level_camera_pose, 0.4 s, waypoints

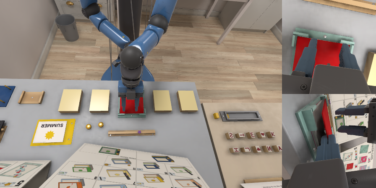R 11 570 361, 5 12 -99, 0 -99 -12, 0. L 8 548 233, 2 91 -42, -100 0 -5, 42. Base. Camera 1459, 9 87 48, 99 -10 0
R503643340505512401500401488000 L502637308502591458400500495042 B500500500

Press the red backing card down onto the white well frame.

R503643340505512401500401488015 L501642308502591458400500495042
